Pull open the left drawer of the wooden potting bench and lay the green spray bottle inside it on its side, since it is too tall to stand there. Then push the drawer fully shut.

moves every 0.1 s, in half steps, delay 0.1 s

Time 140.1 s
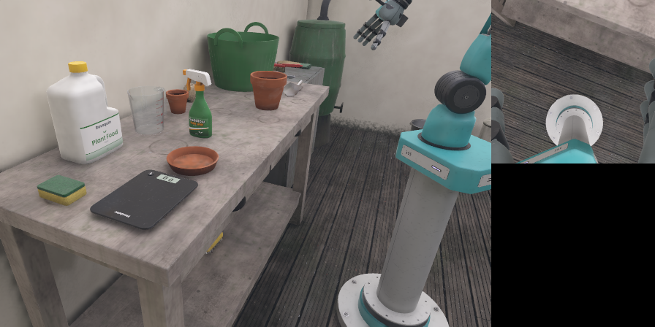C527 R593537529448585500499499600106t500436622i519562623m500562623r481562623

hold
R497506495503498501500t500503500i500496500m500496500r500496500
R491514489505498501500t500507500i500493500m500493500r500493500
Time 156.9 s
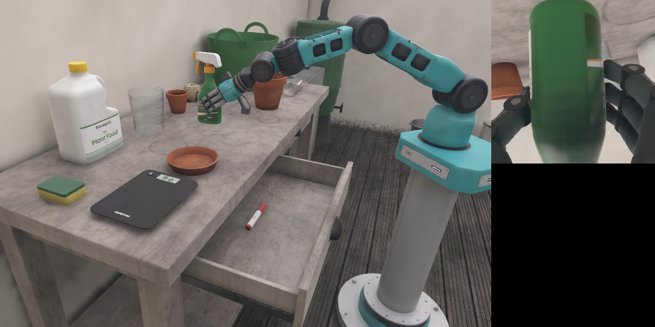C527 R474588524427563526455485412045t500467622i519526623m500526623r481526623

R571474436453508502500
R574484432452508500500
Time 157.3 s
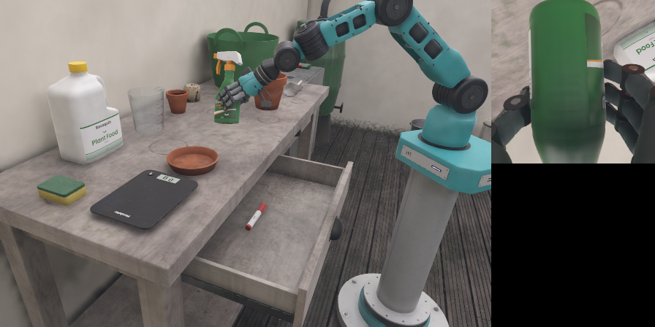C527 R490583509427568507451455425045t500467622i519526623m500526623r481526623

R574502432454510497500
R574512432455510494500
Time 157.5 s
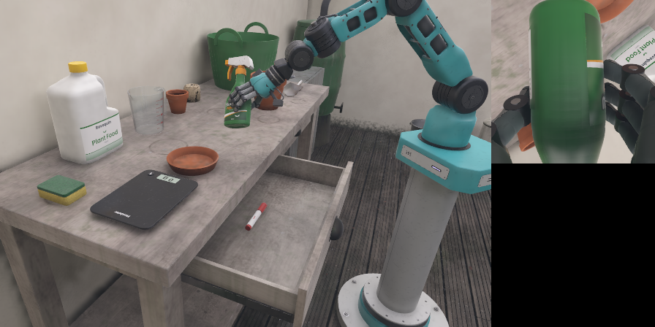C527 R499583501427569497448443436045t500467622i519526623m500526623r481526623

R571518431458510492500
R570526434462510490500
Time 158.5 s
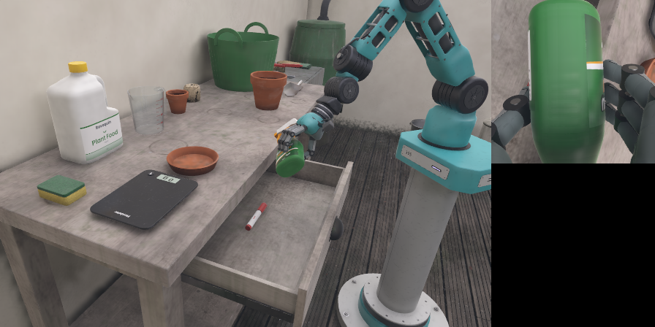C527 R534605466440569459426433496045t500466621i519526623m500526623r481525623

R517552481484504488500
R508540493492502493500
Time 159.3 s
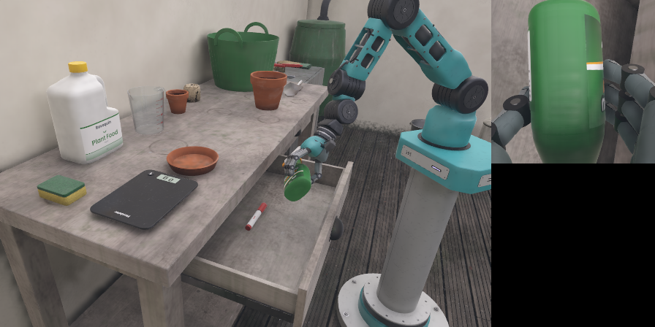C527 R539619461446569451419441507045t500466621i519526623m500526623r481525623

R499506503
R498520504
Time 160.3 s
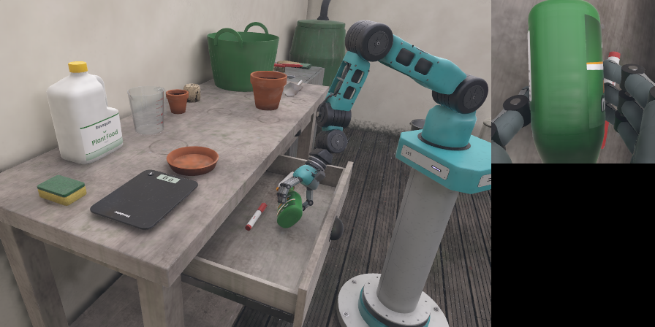C527 R535644463446569451419442507045t500466621i519526623m500526623r481525623

R500516500
R500508500
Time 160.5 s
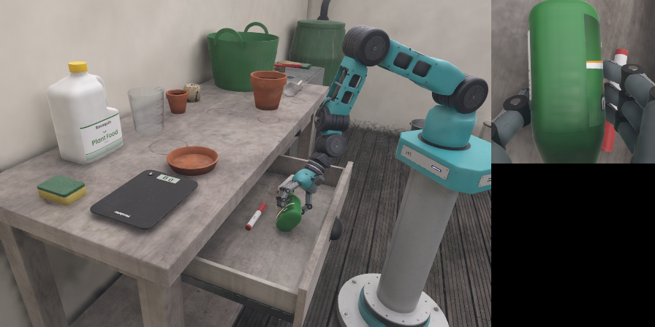C527 R535647463446569451419441507045t500466621i519526623m500526623r481525623

hold
hold
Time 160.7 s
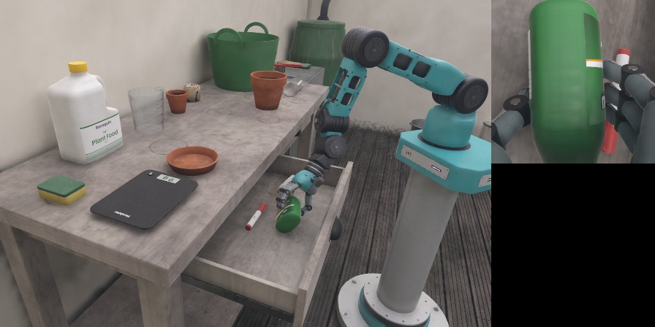C527 R535647463446569452419441507045t500467621i519526623m500526623r481525623

R502502499t500523495i500488498m500489498r500487497
R503502498t500508499i500496499m500496499r500496499
R508500498t500499500i500501500m500501500r500501500
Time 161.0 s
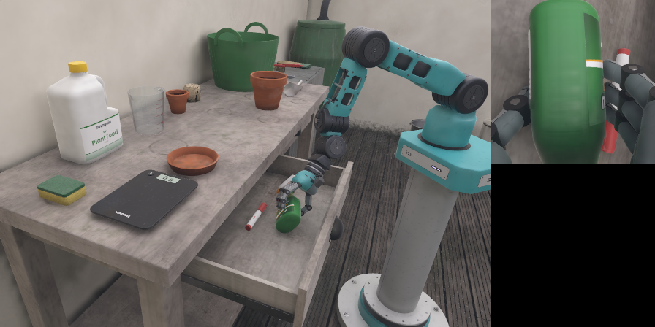C527 R535647463446569452419441507045t500466622i519526623m500526623r481526623

R510498497
R510496494t500499500
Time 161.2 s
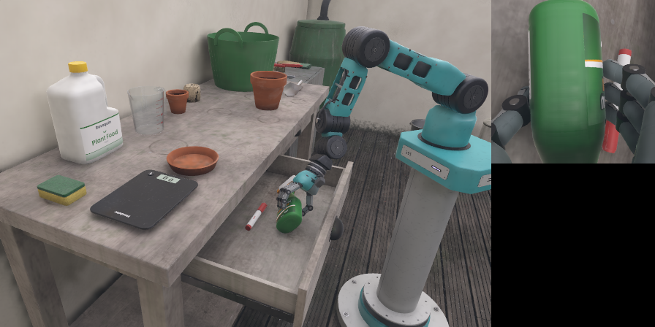C527 R536647462446569452419441507048t500465622i519527623m500528623r481527623

R510496494i500501500m500501500r500501500
R509496495t500498500i500503500m500503500r500503500
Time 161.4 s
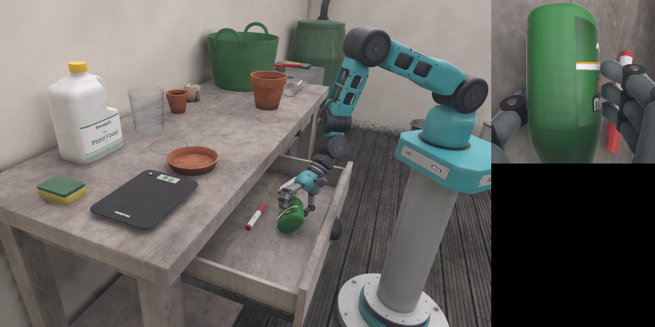C527 R537647462446569452419441507050t500463622i519527623m500528623r481528624

R510494497t500495500i500509500m500509500r500509500
R510494497t500492500i500512500m500512500r500513500
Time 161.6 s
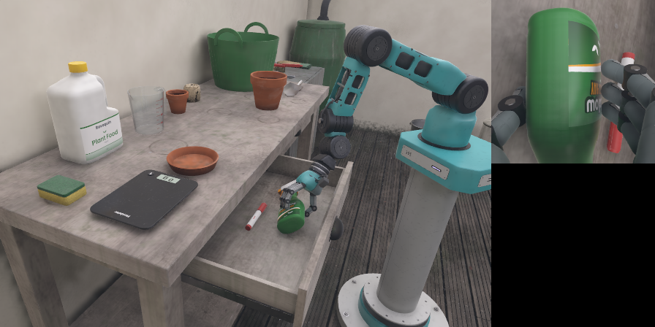C527 R538647461446569452419441507053t500461622i519529623m500529623r481529624

R508496498t500488499i500514500m500513500r500514499
R505496497t500486499i500513500m500513500r500513500
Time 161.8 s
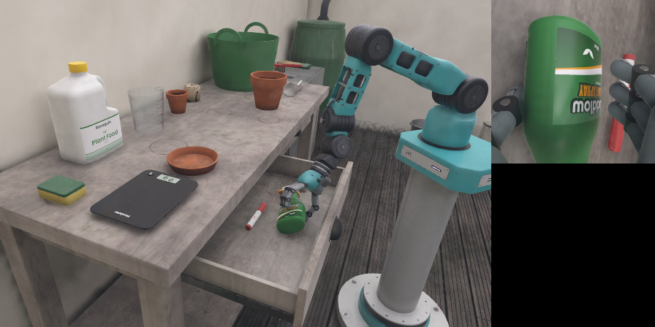C527 R540646461446569452419441507067t500455622i519536623m500537623r481537624

R503498498t500487499i500512500m500512500r500512500
Rt500486498i500510500m500510500r500510500
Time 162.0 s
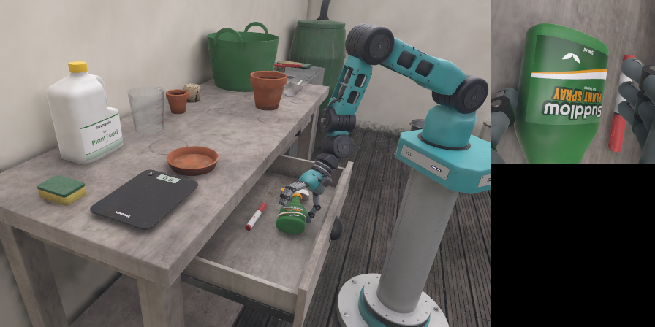C527 R540646460446569452419441507082t500447621i519544623m500544623r481545624

Rt500495500
R500500500t500502501
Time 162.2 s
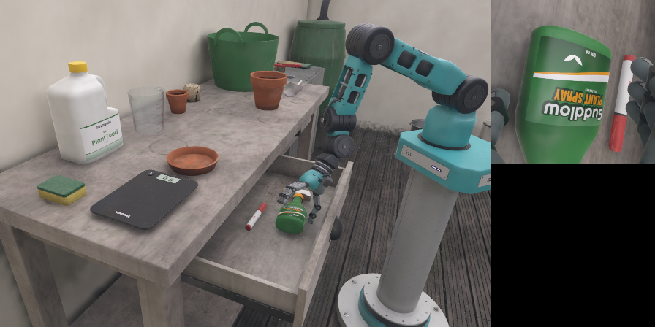C527 R540646461446569452419441507096t500440620i519550623m500550623r481551624

Rt500506502
R500498500t500506501
R501492502
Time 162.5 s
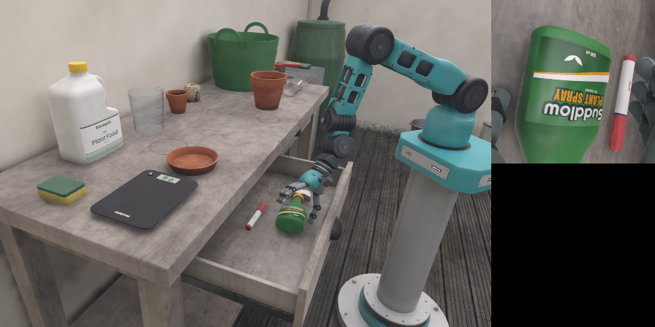C527 R540646461446569452419441507094t500443621i519552623m500552623r481553623

R505484504
R507468508500502500500
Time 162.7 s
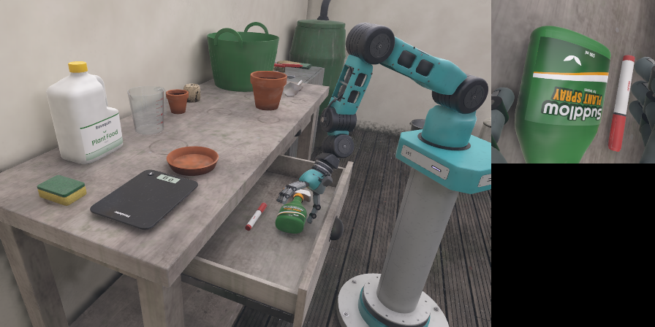C527 R540645461446569452419441507092t500445622i519552623m500552623r481553623

R509450511501504502500
R512434514504506502500
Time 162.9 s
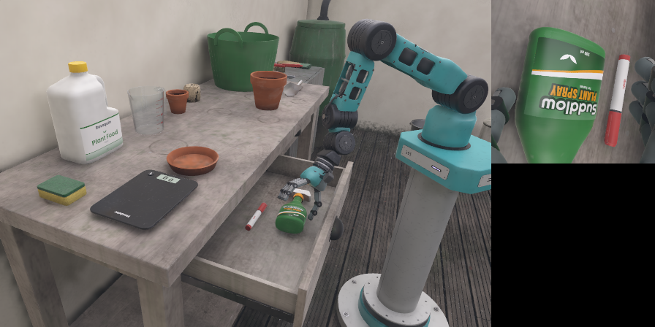C527 R541642461446569452419441507091t500446622i519552623m500552623r481553623

R517424513506508503500
R523416512510514506500
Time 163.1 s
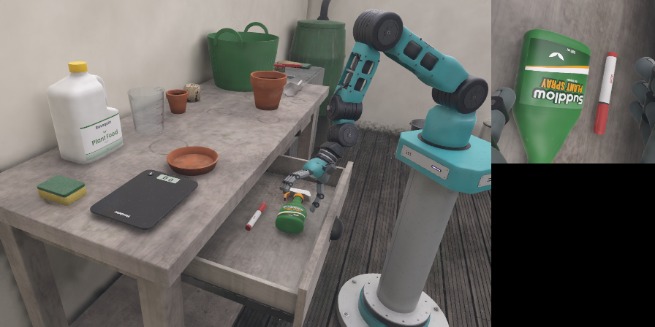C527 R542635463444569454420440508091t500446622i519552623m500552623r481553623

R530414508511518507500
R545422502514522508500
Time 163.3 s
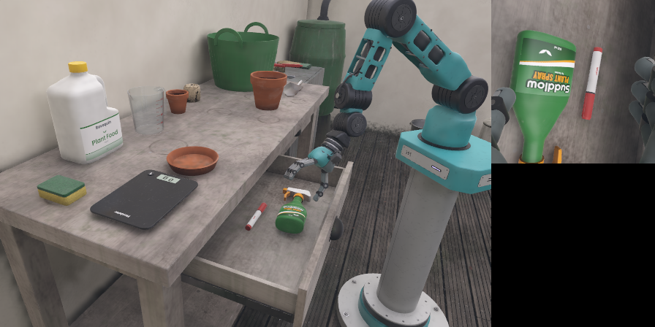C527 R545626465440569459422439510091t500446622i519552623m500552623r481553623

R561434497516524507500
R577452490517522506500
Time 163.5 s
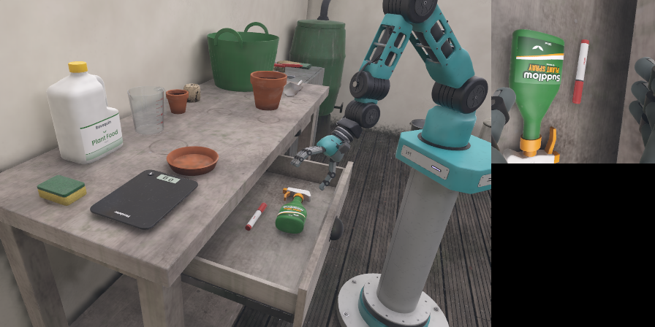C527 R550617465435569468424436513091t500446622i519552623m500552623r481553623

R589468483517520506500
R595484477515520505500
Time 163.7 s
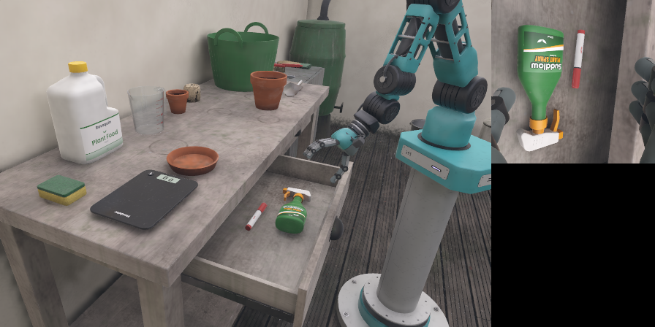C527 R558611464432569477427433515091t500446622i519552623m500552623r481553623

R599496475514520504500
R598510473514518504500
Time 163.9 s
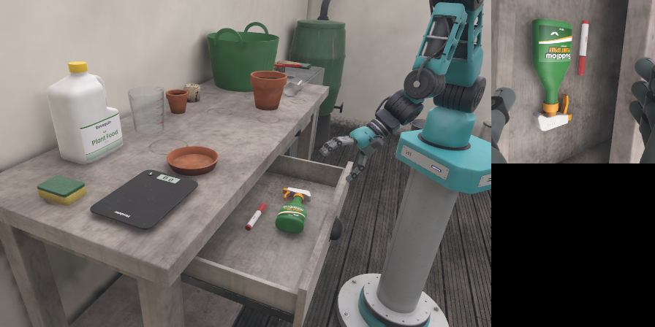C527 R568609462429569486430431517091t500446622i519552623m500552623r481553623

R594522475514516504500
R585540479513516502500
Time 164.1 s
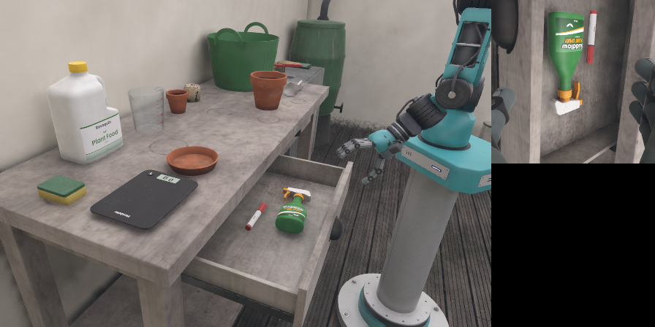C527 R579610460428569494432429518091t500446622i519552623m500552623r481553623

R574556480512518500500
R557572483512516500500
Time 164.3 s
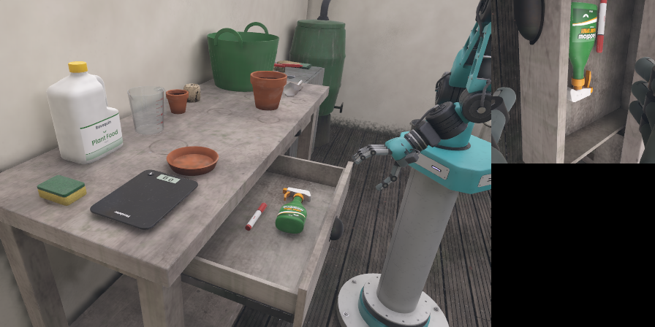C527 R589614457427568502433428519091t500446622i519552623m500552623r481553623

R540584489510514501500
R522594494509512499500
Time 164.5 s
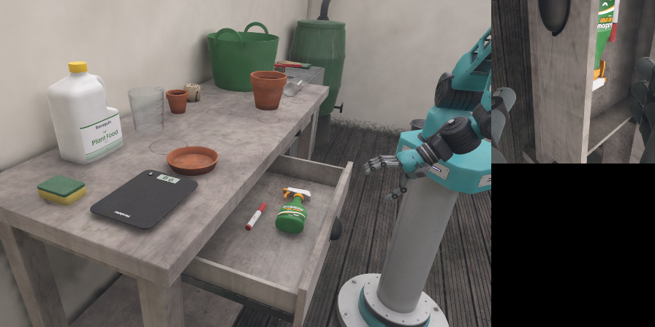C527 R596622456427568510435427520091t500446622i519552623m500552623r481553623

R507600500506510499500
R490596506506508499500
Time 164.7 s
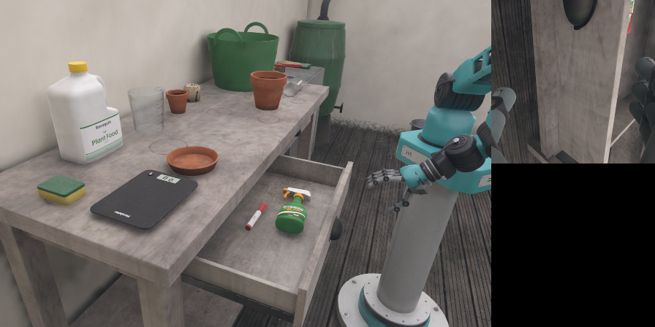C527 R599632455428567515436426520091t500446622i519552623m500552623r481553623

R475588510506506499500
R469570514503506498500
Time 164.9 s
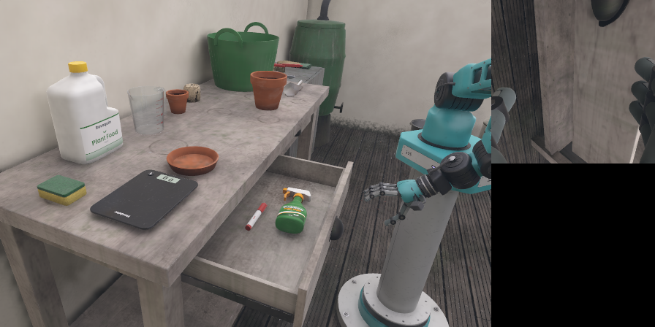C527 R598643456428567519436426521091t500446622i519552623m500552623r481553623

R465548516502504499500
R469528514
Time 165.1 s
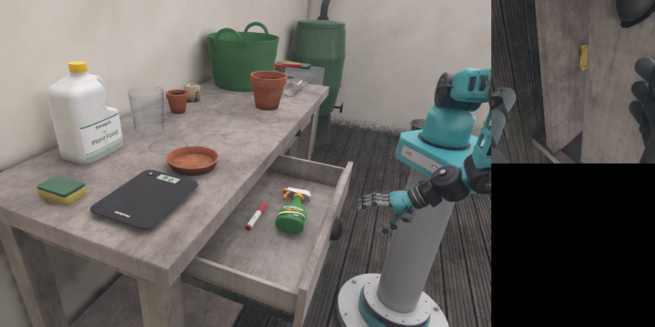C527 R594651457429567522436426521091t500446622i519552623m500552623r481553623

R475512510
hold
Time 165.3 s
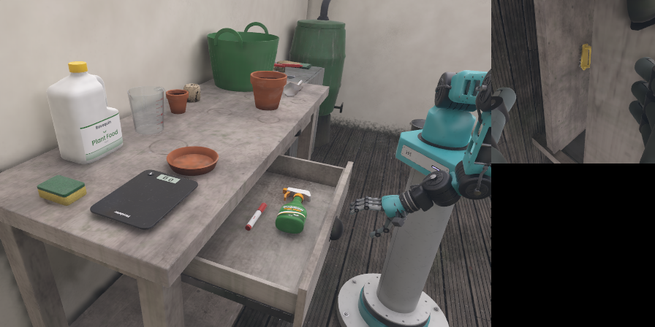C527 R591654459429567523437426521091t500446622i519552623m500552623r481553623

R497500502
hold
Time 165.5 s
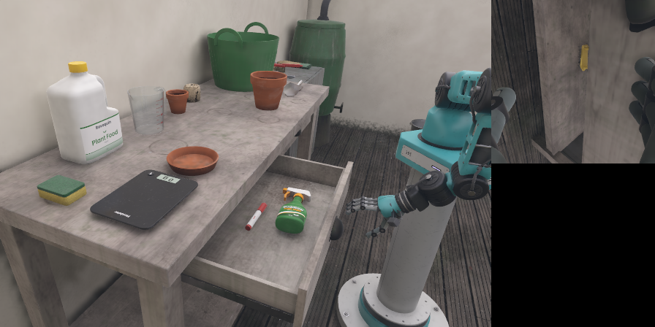C527 R589655459429567523437426521091t500446622i519552623m500552623r481553623

hold
R497500502
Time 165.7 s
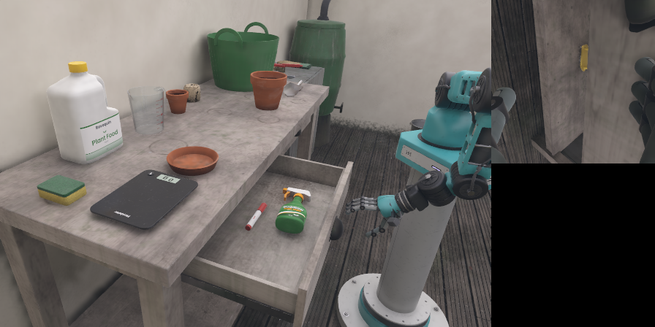C527 R589655459429567523437426521091t500446622i519552623m500552623r481553623

R490500503
R480500509
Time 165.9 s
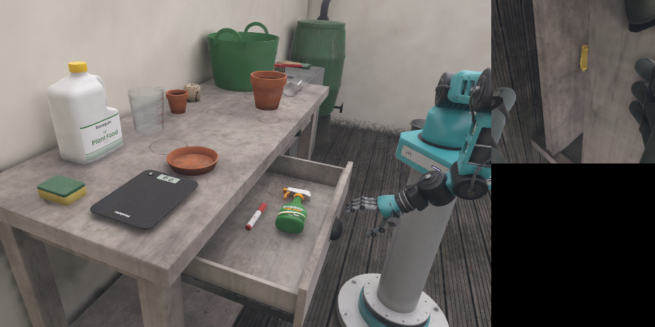C527 R589655460429567523436426521091t500446622i519552623m500552623r481553623

R467500515
R450500522
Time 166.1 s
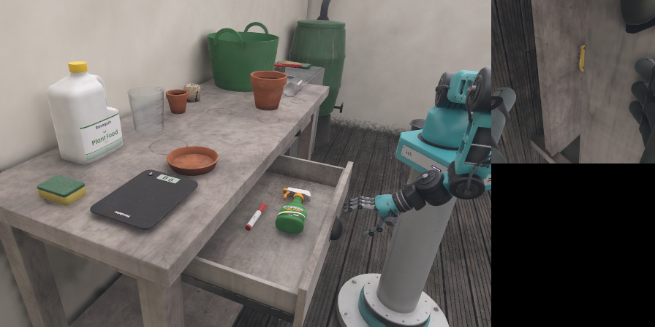C527 R587655460429567523436426521091t500446622i519552623m500552623r481553623

R432500530
R410506540m500505500r500508500
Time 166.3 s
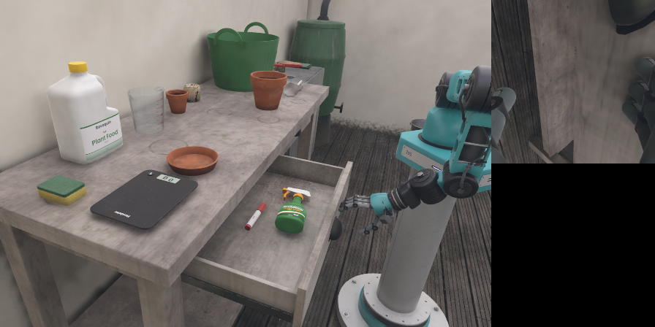C527 R583654462429566523437425521087t500446622i519551623m500549624r481546624

R401506544i500503499m500506499r500511499
R399506545m500507499r500512498
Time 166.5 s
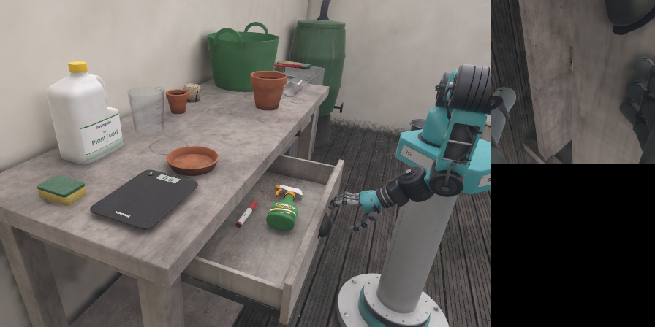C527 R575654465428565524438424521087t500446622i519551624m500548624r481545624

R401506544m500508499r500513498
R401506544i500502500m500508499r500514498
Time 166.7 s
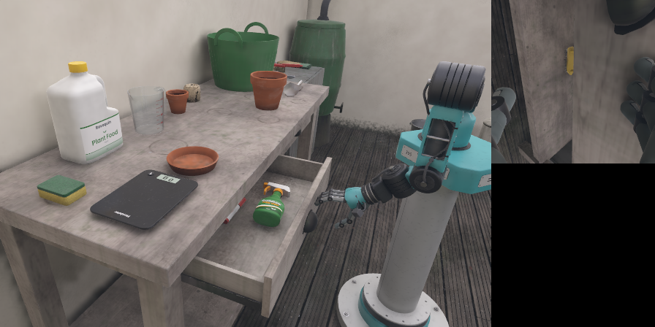C527 R565654470428565524438424521088t500446622i519552623m500549623r481546624

R399504545497500495500m500508499r500515498
R399504545i500500501m500508499r500515497
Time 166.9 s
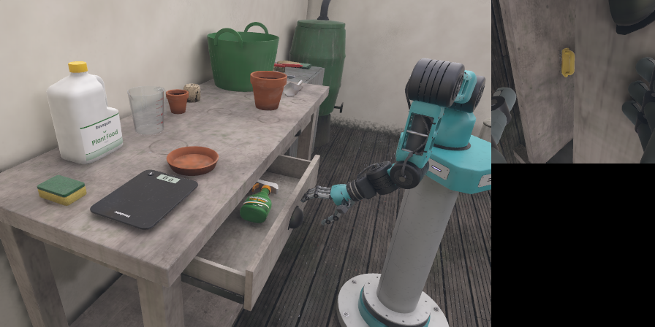C527 R555654474428565524438424521089t500446622i519553623m500550623r481547623

R399504545i500499500m500508499r500516497
R401502544t500499500r500516497
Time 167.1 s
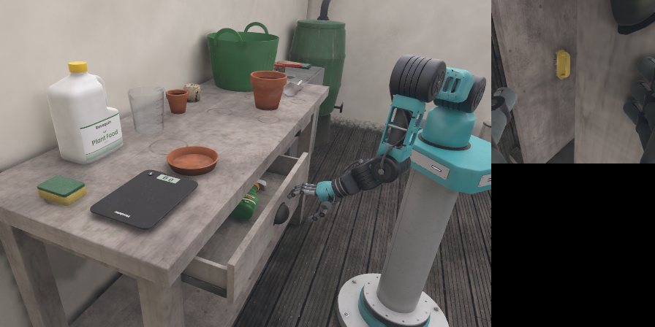C527 R546655478429566524438425521089t500447622i519554623m500551623r481548624

R401502544498500497500m500507499r500516497
R407502540r500516496
